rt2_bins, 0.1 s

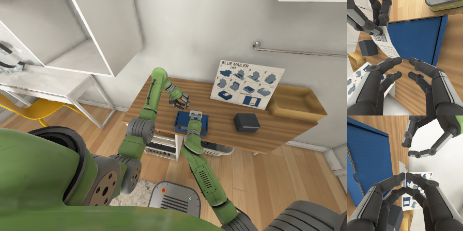R 522 -43 162, 94 3 -35, 35 1 94, 0, tips 19 -5 146, 18 6 146, -18 6 146, -18 -5 146. L 605 38 152, 1 -57 -82, -2 82 -57, 13, tips 19 15 146, 18 -15 147, -18 -15 146, -18 15 146. Base. Camera 104 -31 729, 57 17 -81, 24 -97 -3

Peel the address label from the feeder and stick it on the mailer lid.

0 129 127 121 128 128 128 255 128 128 128 128 128 128 128 128 128 128 128 128 128 128 128 128 128 128 228 128 128 128 128 128 128 128 128 128 128 128 128 128 128 128
